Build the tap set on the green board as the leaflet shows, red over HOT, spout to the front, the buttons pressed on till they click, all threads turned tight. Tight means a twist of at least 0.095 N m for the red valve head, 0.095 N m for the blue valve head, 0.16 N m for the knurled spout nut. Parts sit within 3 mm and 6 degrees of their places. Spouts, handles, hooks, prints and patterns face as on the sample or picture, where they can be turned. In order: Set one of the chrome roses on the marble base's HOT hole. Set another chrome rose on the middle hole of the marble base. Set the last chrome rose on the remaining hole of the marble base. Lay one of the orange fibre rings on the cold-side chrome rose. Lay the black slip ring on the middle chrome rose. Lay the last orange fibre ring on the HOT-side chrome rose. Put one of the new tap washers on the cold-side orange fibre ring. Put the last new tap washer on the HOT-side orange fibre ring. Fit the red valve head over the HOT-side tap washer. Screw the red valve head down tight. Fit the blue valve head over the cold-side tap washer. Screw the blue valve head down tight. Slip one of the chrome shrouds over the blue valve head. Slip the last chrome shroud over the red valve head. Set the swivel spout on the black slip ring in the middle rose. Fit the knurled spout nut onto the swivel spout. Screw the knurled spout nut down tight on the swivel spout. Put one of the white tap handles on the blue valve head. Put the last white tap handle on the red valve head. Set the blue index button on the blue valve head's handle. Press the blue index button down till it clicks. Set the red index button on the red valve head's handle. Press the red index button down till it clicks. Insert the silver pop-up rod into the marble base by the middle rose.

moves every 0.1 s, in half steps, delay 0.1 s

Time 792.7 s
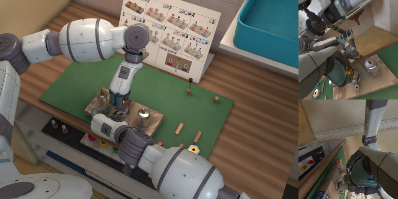C553 R466733404508565576406480527022t522537653i530579654m506580654e575700287 L476734422501600499540501592018t521462652i535422655m509426653e382691441

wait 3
L497498500t503487496i497511496m500502499
L496496501503498500500t501495499i499504499m500501500
L496496501503496500500t500501500i500499500m500499500
L496496501501494502500
L496496501500488500500t500501500i500499500m500499500
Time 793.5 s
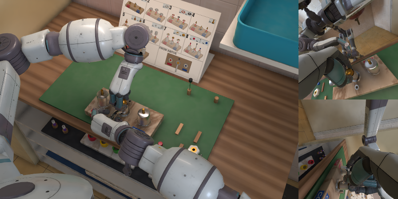C553 R466733404508565576406480527022t522537653i530579654m506580654e575700286 L476733422501600500538500593021t521464653i535420655m508425653e381691441

L498498501500478500500i500499500m500499500
L498496501500460500500t501502500i500497500m500497500
L497496500498440501500t501507500i499493500m501491500
L497496500498418501500t501508500m501490500e415494483
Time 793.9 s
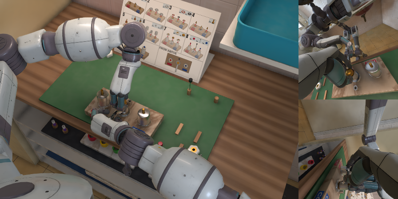C553 R466733404508565576406480527022t522537653i530579654m506580654e575700287 L476733422500600500517500599025t521466653i535418655m509422654e374691440

L498498501499400498500t500504500i499497499
L498498501499390498500m500498501
L497500500499388498500i500501500
L497500500499394498500t500499500
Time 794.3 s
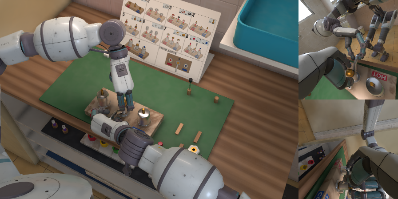C553 R465733404508565576406480527022t522537653i530579654m506580654e575700286 L476732422499600500448499585037t522471653i534414654m509413654e354690434

L498500501499400496500
L500500500499408496500
L499500498500414497500
L499500498500420497500
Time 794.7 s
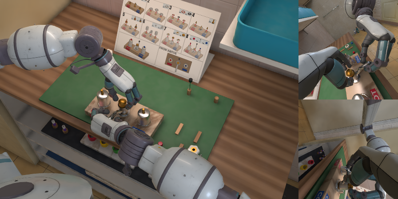C553 R465733404508565576406480527022t522537653i530579654m506580654e575700286 L475733422499600500405499531036t522471653i534414655m509414655e339690428

L499500498500420497500
L499500498500420497500e485492492
L500500500502420499500
L500500500500418500500
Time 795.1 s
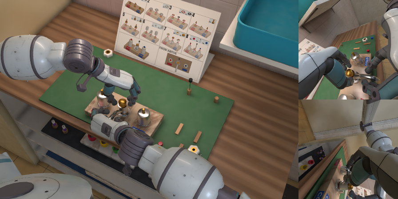C553 R466733404508565576406480527022t522537653i530579654m506580654e575700286 L475732422500600499403500474036t522471653i534414655m509414655e336689426

L500502500500416500500
L500502500502412499500e560492531
L500502500501406502500
L500500500501406502500
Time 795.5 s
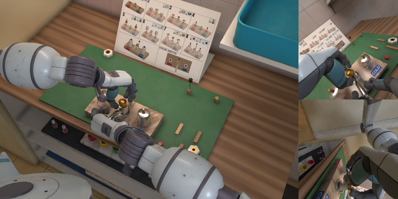C553 R465733404508565576406480527022t522537653i530579654m506580654e575700287 L475733422501600499437499423036t521470653i534414655m509414655e347688432

L502502499503416503500
L502504499503436503500e585492530
L503502500503466503500
hold
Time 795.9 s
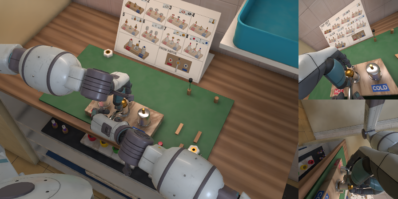C553 R466733404508565576406480527022t522537653i530579654m506580654e575700287 L475733422501600499485499401036t521470653i534414655m509414655e363687437

hold
hold
L497500500t500499501i500504500m500503500
L497500500500502500500t500495501i500507500m500507500
